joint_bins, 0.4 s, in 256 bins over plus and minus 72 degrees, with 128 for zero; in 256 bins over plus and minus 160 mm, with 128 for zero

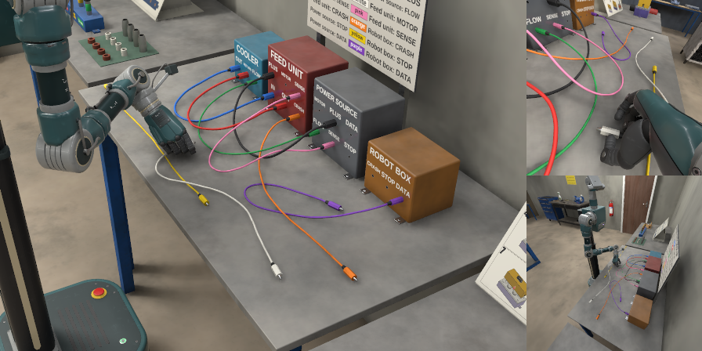R joints -5 9 -43 103 -40 -101 135, 380 -84 1, 43 2 -90, 3 -100 -1, 17, tips 18 23 107, 17 67 108, 6 44 69, -10 41 59, -22 41 54. Torso joints 808. Base. Camera -196 -1547 989, 39 72 -57, 88 -48 0

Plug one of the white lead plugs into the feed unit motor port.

128 128 128 130 128 127 127 37 128 130 128 128 128 128 128 128 130 128 128 130 128 128 130 128 128 128 128
